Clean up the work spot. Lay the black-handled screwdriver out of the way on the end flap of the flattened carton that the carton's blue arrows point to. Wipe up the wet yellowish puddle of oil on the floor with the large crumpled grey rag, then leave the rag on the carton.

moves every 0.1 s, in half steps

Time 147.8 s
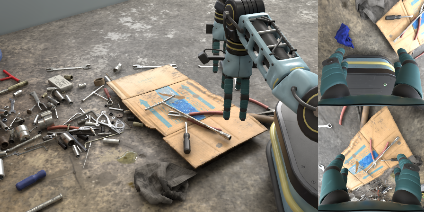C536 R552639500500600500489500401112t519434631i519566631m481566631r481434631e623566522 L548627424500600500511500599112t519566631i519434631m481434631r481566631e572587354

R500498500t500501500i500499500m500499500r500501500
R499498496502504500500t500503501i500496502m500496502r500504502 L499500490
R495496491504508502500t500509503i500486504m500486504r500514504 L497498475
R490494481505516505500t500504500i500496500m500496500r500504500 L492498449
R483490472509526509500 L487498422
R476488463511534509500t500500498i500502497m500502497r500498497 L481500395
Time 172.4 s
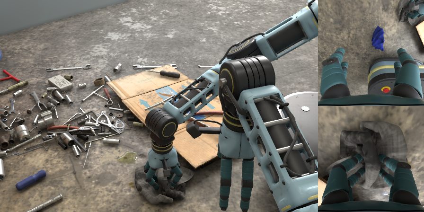C536 R504703428501600500401501486030t519476632i519521631m481521631r481479631e564620465 L537630364500600500511500599112t519566631i519434631m481434631r481566631e564606300

Ri500495500m500495500r500505500
Ri500495500m500495500r500505500
Ri500495500m500495500r500505500
Ri500494500m500495500r500505500
Ri500494500m500495500r500505500
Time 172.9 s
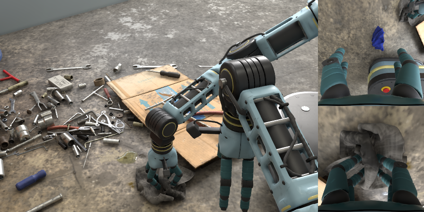C536 R503703428501600500401501486024t519475632i519515631m481515631r481486631e564620464 L537630364500600500511500599112t519566631i519434631m481434631r481566631e564606300

Ri500494500m500495500r500505500
Ri500494500m500495500r500505500
Ri500494500m500495500r500505500
Ri500494500m500495500r500505500
Ri500494500m500495500r500506500
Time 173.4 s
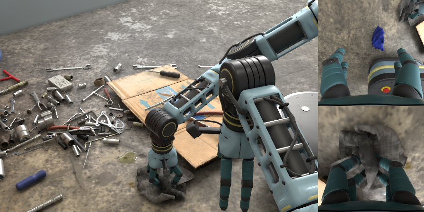C536 R503703428501600500401501486016t519475632i519507632m481508631r481492632e564620464 L537630364500600500511500599112t519566631i519434631m481434631r481566631e564606300

Ri500494500m500494500r500506500
Ri500494499m500493499r500507499
Rm500492499r500503499
Rt500511497i500487493m500484492r500517492
Rt500520493i500476484m500472482r500529482
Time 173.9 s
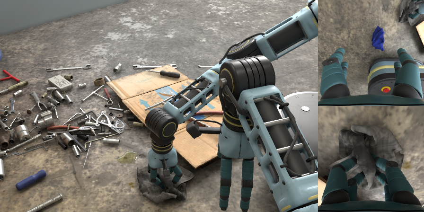C536 R503702428500600500401500486007t519476631i519500631m481507633r481491633e564620464 L537630364500600500511500599112t519566631i519434631m481434631r481566631e564606300

R502500502t500525489i500470476m500464473r500538473
R502484502500504504500i500472478m500463473r500538473
R500462504501508510500e500494550
R495432509502514520500t499521491
R489412521503518527500
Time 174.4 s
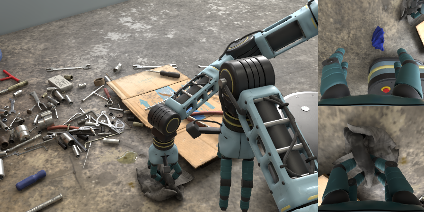C536 R503698428495600501401495490001t519480630i519497629m481507633r481492633e564620471 L537630364500600500511500599112t519566631i519434631m481434631r481566631e564606300

R480406534502522532500
R470412547502526534500t500521491
R456430561503528539500
R447448572503528539500
R440466581503528539500
